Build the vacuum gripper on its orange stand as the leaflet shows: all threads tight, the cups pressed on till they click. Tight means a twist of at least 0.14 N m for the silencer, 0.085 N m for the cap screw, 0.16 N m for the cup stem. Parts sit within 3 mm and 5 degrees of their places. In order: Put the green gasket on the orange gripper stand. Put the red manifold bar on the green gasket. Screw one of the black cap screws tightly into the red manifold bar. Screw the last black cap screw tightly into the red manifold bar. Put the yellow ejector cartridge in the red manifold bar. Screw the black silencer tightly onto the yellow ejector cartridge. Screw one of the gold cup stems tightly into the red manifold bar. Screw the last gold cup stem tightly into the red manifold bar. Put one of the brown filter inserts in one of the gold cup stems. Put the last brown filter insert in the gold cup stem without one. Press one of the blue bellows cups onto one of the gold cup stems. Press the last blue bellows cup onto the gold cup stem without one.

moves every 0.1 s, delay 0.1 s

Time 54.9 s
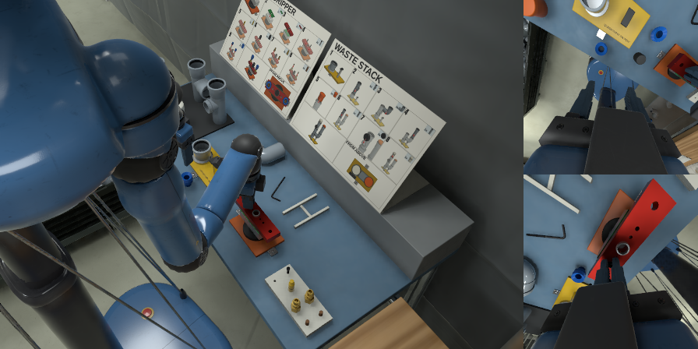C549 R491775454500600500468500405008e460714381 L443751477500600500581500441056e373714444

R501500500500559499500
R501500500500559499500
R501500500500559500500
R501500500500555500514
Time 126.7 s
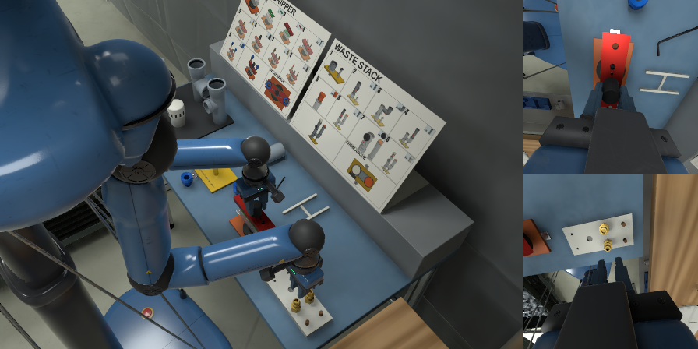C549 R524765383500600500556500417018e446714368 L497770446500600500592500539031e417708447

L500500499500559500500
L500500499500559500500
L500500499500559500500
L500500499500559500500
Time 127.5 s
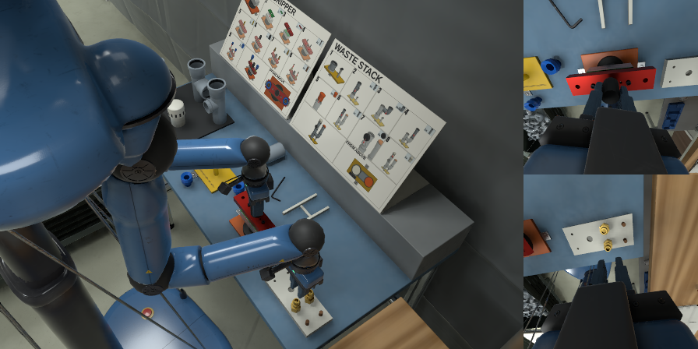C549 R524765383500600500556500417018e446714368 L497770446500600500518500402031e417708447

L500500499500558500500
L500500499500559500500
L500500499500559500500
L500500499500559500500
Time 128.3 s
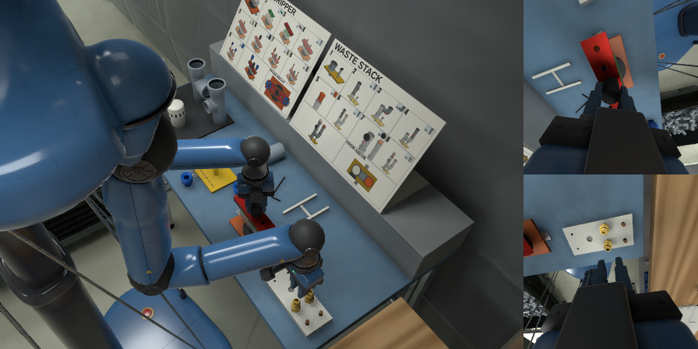C549 R524765383500600500556500417018e446714368 L497770447500600500400500504031e417708448

L500500500500558500500
L500500500500558500500
L500500500500559500500
L500500500500555500500
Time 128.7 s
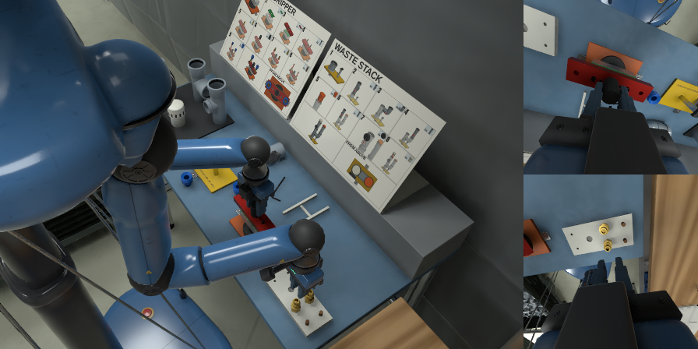C549 R524765382500600500556500417018e446714368 L497770447500600500441500580031e417708448

L500500500500534500500
L500500500500512500500
hold
hold
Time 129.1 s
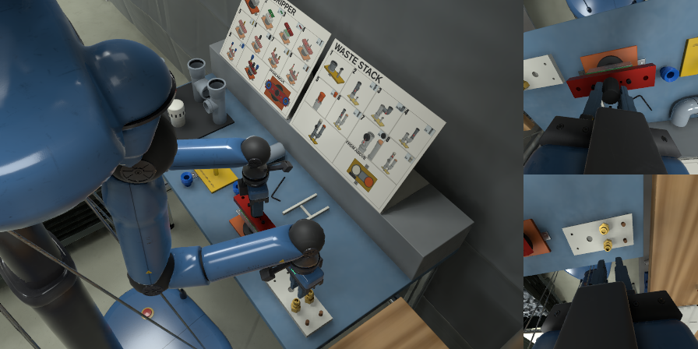C549 R524765383500600500556500417018e446714368 L497770446500600500479500598031e417708448

L500500500500500500515
L500500500500500500508
hold
hold
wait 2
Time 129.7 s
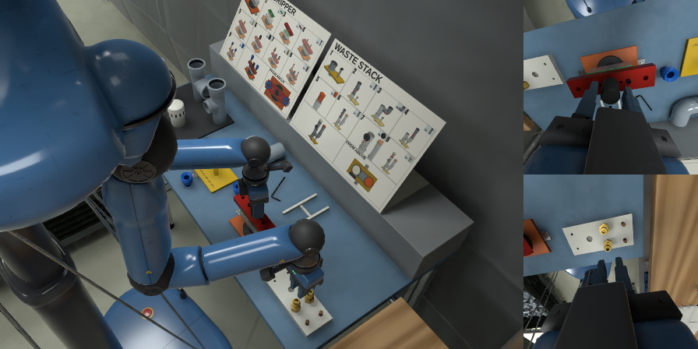C549 R524765383500600500556500417018e446714368 L497770447500600500479500598046e417708448

L500500500500496500500
L500500500500475500500
L500500500500453500500
L500499500500443500500
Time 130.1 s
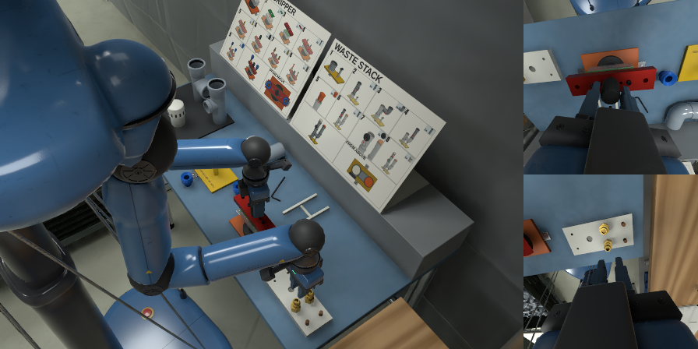C549 R524765383500600500556500417018e446714368 L497770447500600500463500593039e417708448

L499499500500441500500
L499500500500441500500
L500500500500441500500
L500500500500442500500
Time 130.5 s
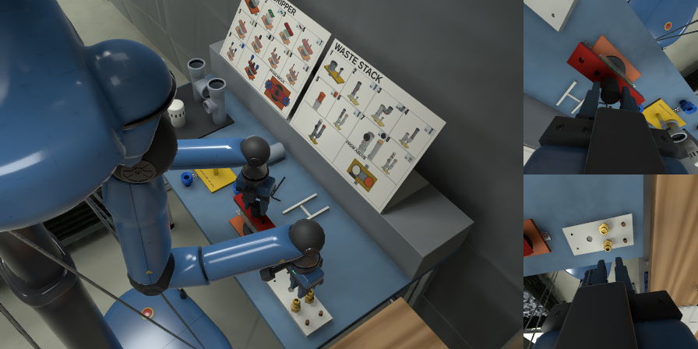C549 R524765383500600500556500417018e446714368 L497770447500600500405500530039e417708448

L500500499500442500500
L500500499500441501500
L500499500500441501500
L500499500500441500500
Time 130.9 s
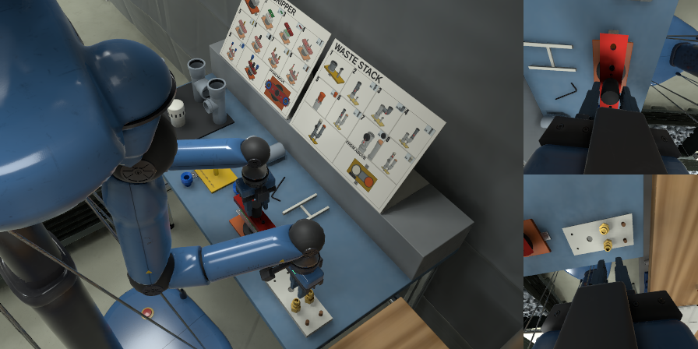C549 R524765383500600500556500417018e446714368 L497770446500600500417500445039e417708448

L500500500500441500500
L500500500500441500500
L500499500500441500500
L499500500500442500500
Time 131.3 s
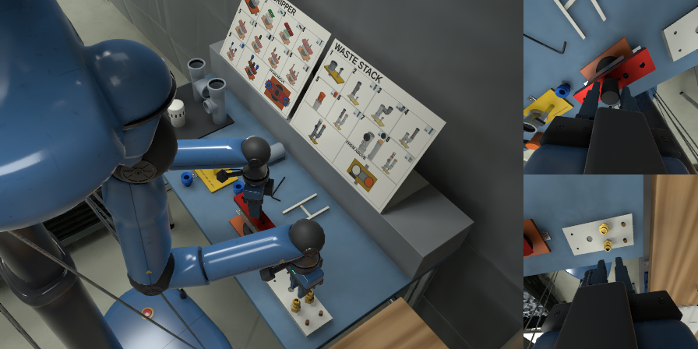C549 R524765383500600500556500417018e446714368 L497770446500600500492500400039e417708448

L499500500500442500500
L500500500500441500500
L500499500500441500500
L500499500500442500500
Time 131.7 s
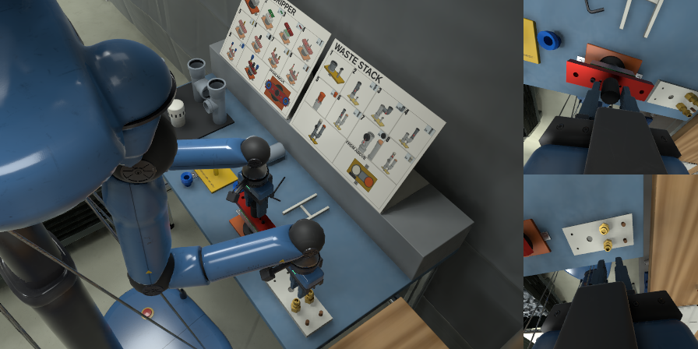C549 R524765383500600500556500417018e446714368 L497770446500600500572500431039e417708448

L500500500500441500500
L500500500500441500500
L500500500500441500500
L500500500500441500500
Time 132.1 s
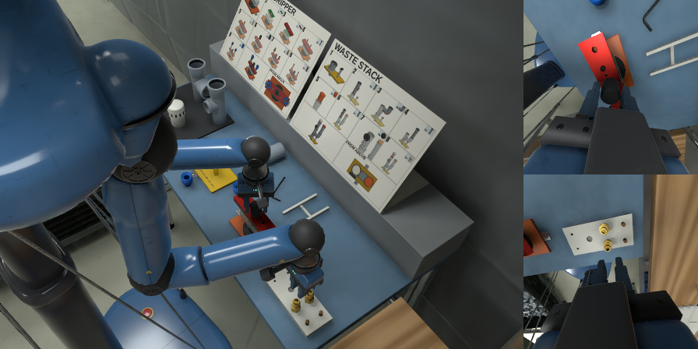C549 R524765383500600500556500417018e446714368 L497770446500600500599500513039e417708448

L500499500500441500468
L500499500500441500500
L500500500500446500461
L499500499500466500500
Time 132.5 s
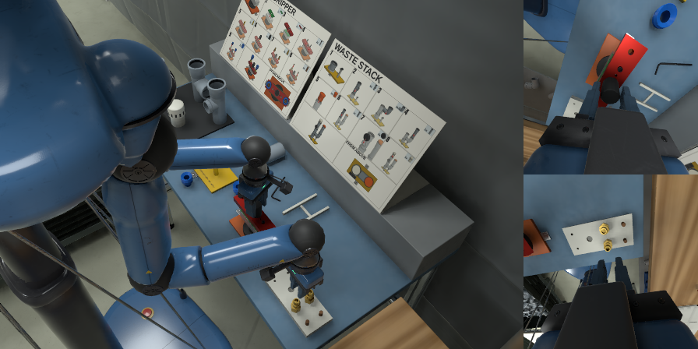C549 R524765383500600500556500417018e446714368 L497770446500600500551500586039e417708448

hold
hold
L500500500500504500500
L500500500500525500500
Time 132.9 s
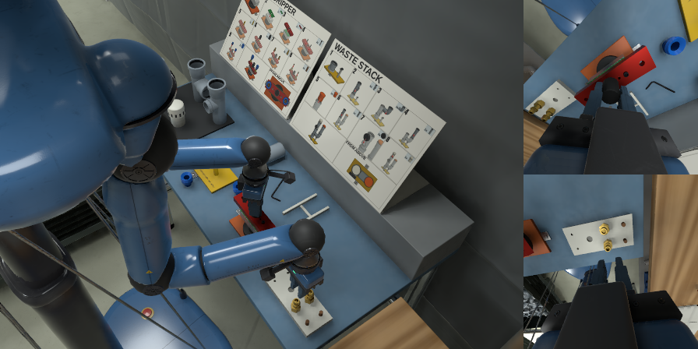C549 R524765383500600500556500417018e446714368 L497770446500600500523500597031e417708448

L500500500500547500500
L500500500500557500500
L500500500500559500500
L500500500500559500500
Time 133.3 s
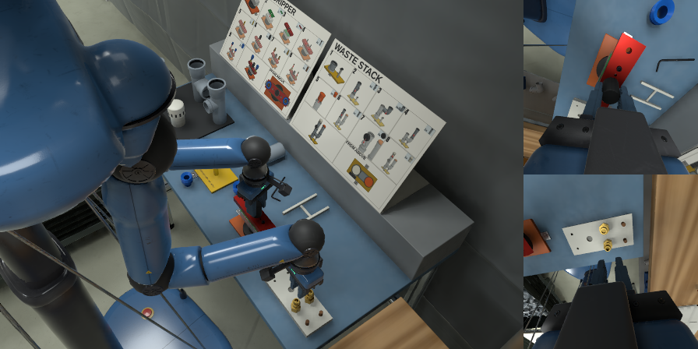C549 R524765383500600500556500417018e446714368 L497770446500600500581500559030e417708447

L500500500500559500500
L500500500500559500500
L500500500500559500500
L500500500500559500500
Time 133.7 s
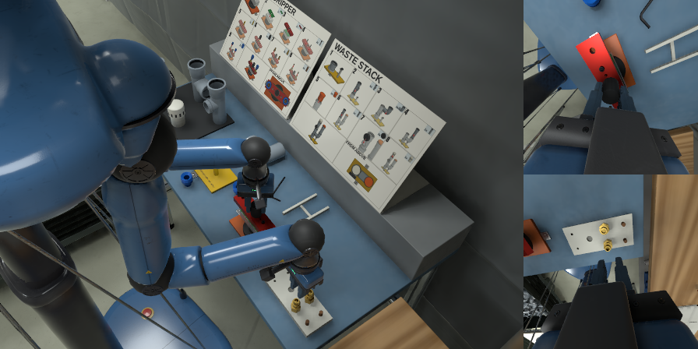C549 R524765383500600500556500417018e446714368 L497770446500600500599500484030e417708447

L500500500500558500500
L500500500500559500500
L500500500500559500500
L500500500499559500500
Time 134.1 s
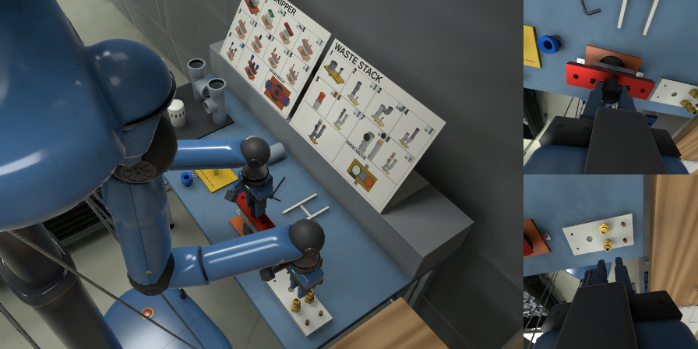C549 R524765383500600500556500417018e446714368 L497770446500600500550500413030e417708447

L500500500499559500500
L501500499500559500500
L501500499500558500500
L500500499499559500500
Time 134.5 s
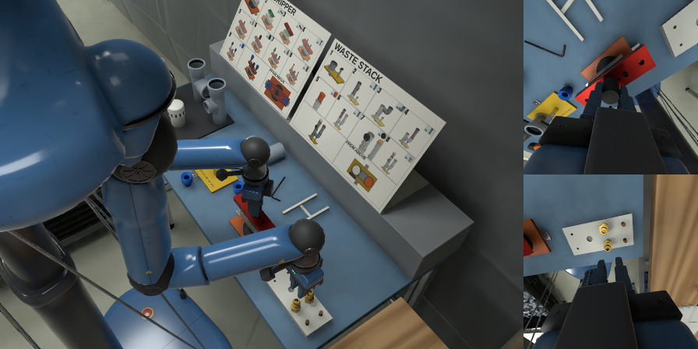C549 R524765383500600500556500417018e446714368 L497770447500600500463500407030e417708447

L500500499500559500500
L500500499500559500500
L500500499500559500500
L500500499500559500500
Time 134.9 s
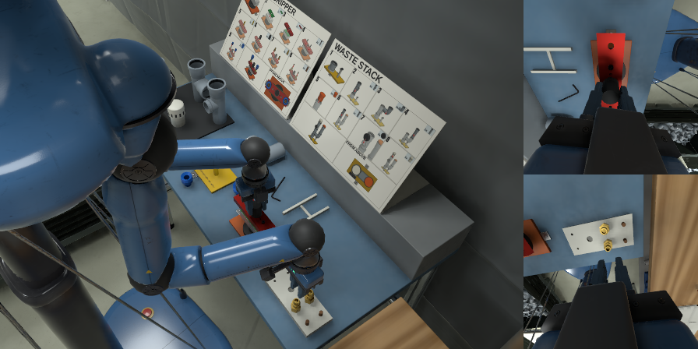C549 R524765383500600500556500417018e446714368 L497770447500600500402500482030e417708448

L500500499500559501500
L500500499500559501500
L500500499500559500500
L500500499500559500500
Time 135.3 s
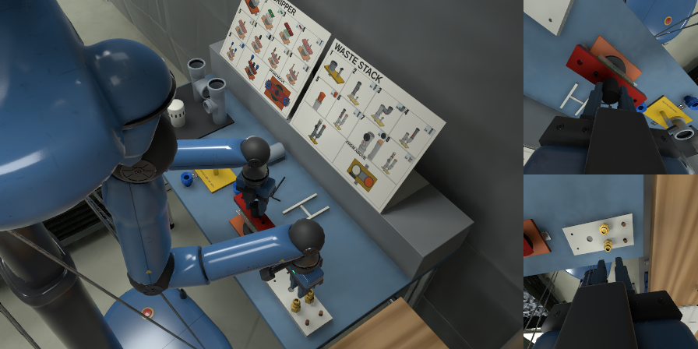C549 R524765383500600500556500417018e446714368 L497770447500600500418500557030e417708448

L500500499500554501514
L500500499500534500508
L499500499500512500500
hold
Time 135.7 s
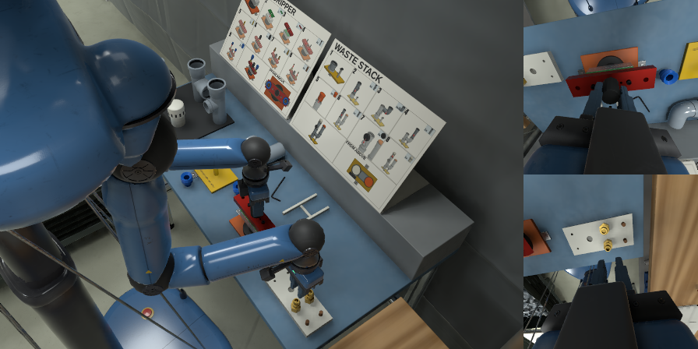C549 R524765383500600500556500417018e446714368 L497770446500600500477500597036e417708448

L500499500
hold
hold
hold
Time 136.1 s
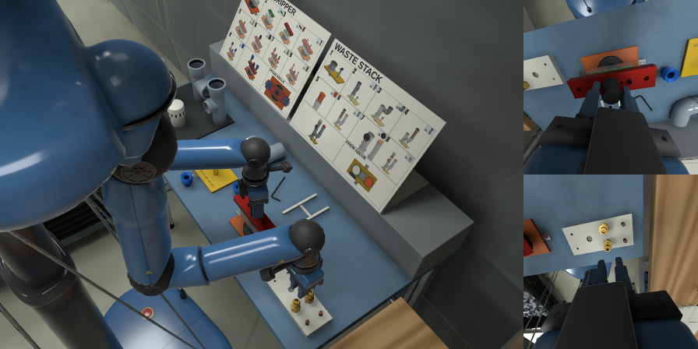C549 R524765382500600500556500417018e446714368 L497770446500600500478500598038e417708447

L500500500500475500500
L500500500500450500500
L500500500500442500500
L500500500500442500500
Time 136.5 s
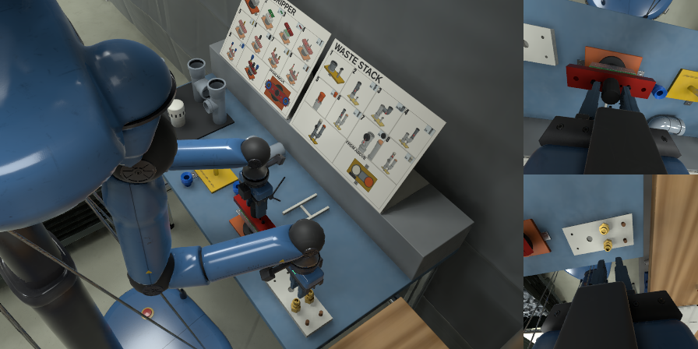C549 R524765383500600500556500417018e446714368 L497770446500600500436500576038e417708447

L500500500500441500500
L500500500500441500500
L499500500500441500500
L499500500500441500500
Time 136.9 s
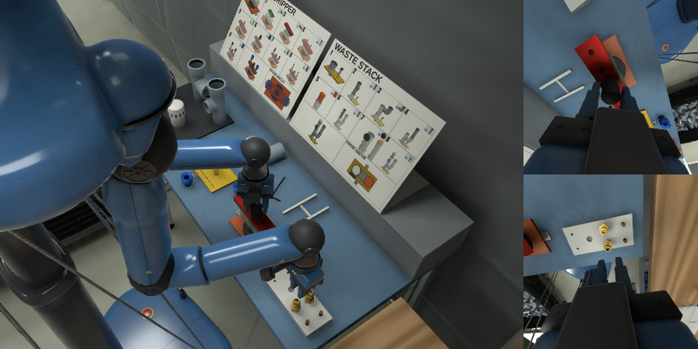C549 R524765383500600500556500417018e446714368 L497771446500600500400500497038e417708448

L500499500500441500500
L500499500500442500500
L500500500500442500500
L500500500500441500500
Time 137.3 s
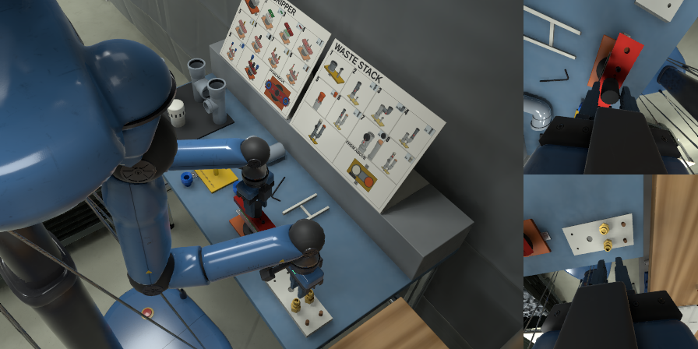C549 R524765383500600500556500417018e446714368 L497770446500600500449500414038e417708447

L500500500500441500500
L500500500500441500500
L500500500500441500500
L500499500500442500500
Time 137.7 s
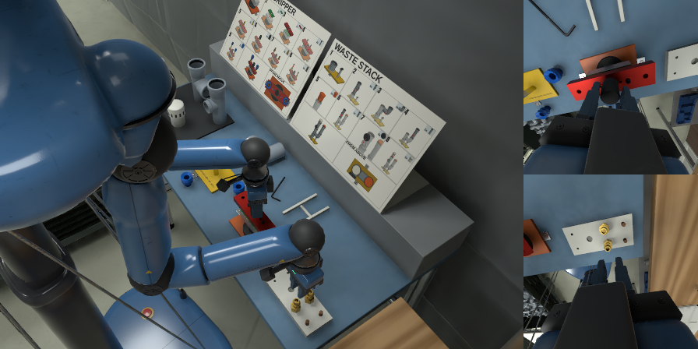C549 R524765383500600500556500417018e446714368 L497771446500600500536500407038e417708447

L500499500500442500500
L500500500500441500500
L500500500500441500500
L500499500500441500500
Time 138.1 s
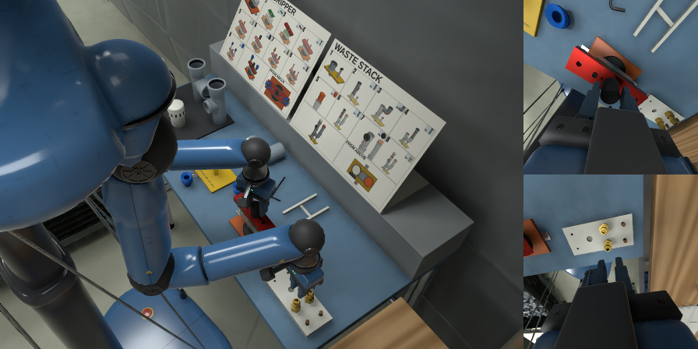C549 R524765383500600500556500417018e446714368 L497771446500600500595500469038e417708447

L500499500500441499500
L500500500500442499500
L499500500500442500500
L499500500500441500468
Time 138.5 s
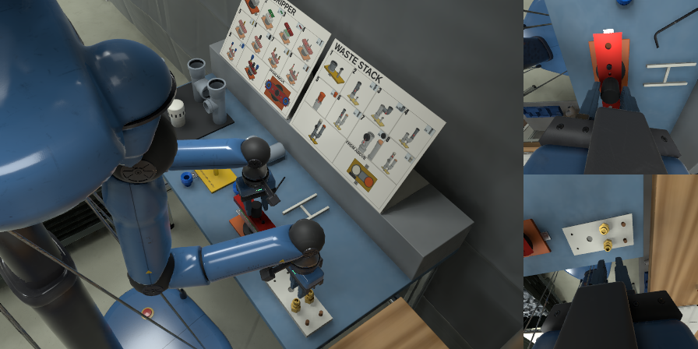C549 R524765383500600500556500417018e446714368 L497770446500600500589500545038e417708447

L500500500500441500500
L500500500500445500461
L500500500500466500500
L500500500500488500500
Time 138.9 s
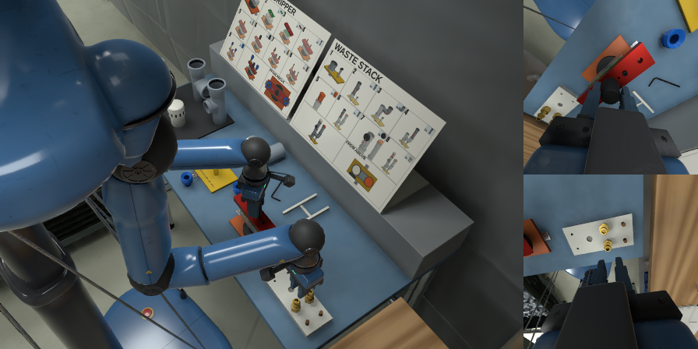C549 R524765383500600500556500417018e446714368 L497770446500600500525500597031e417708448

hold
L500500500500504500500
L500500500500526500500
L500500500500548500500
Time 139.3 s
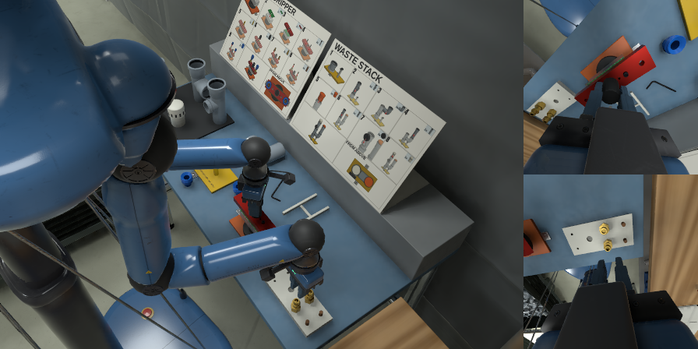C549 R524765383500600500556500417018e446714368 L497770446500600500530500595031e417708448

L500500500500557500500
L500500500500558500500
L500500500500559500500
L500500500500559500500
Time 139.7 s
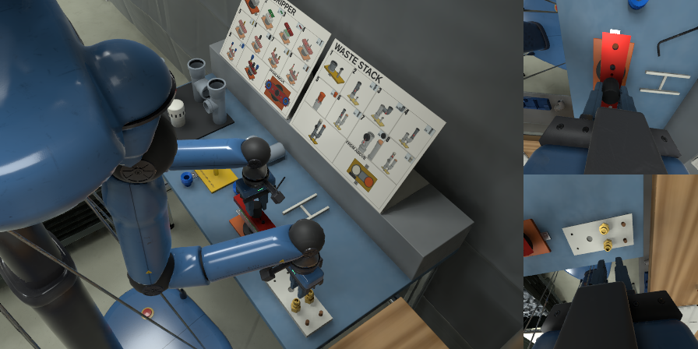C549 R524765383500600500556500417018e446714368 L497771446500600500592500539031e417708447

L500500500500559500500
L500500500500559500500
L500500500500559500500
L500500500500558500500
